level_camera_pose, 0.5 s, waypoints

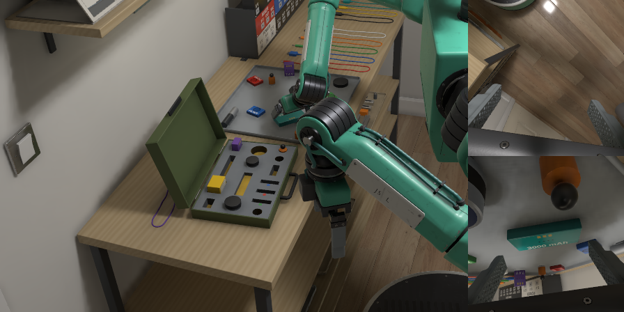R 68 1070 1690, -25 71 66, -93 1 -36, 104. L 86 774 839, 1 100 0, 14 0 -99, 110. Base. Camera 1118, -6 59 81, 99 10 0
R517768673475571566407501464104 L521694460501600500514500401110 B500500500

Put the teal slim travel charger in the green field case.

R517774672475572565406500465104 L521694460501600500513500401110
